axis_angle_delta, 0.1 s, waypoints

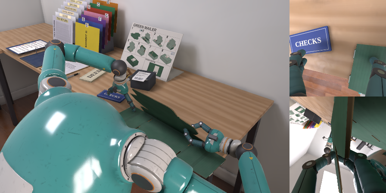R 446 -116 843, -8 100 -6, -82 -10 -56, 0, tips 0 -12 144, 12 2 144, -12 2 144. L 480 313 791, 22 24 -95, 4 -97 -23, 126, tips 0 88 138, 12 -85 140, -12 -85 140. Base. Camera -272 -544 1487, 63 58 -51, 68 -74 0

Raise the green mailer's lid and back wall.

right position: 5.6 0.0 2.6; rotation: 0.09 0.98 -0.20 27.9; thumb: 0.0 1.8 -1.0; index: 0.0 -1.2 -0.6; middle: 0.0 -1.2 -0.6
left position: 0.0 0.0 -0.4; rotation: 0.97 0.22 -0.07 1.6; thumb: 0.0 -0.5 0.3; index: 0.0 0.0 0.0; middle: 0.0 0.0 0.1
base: 0.1 -0.1 0.0
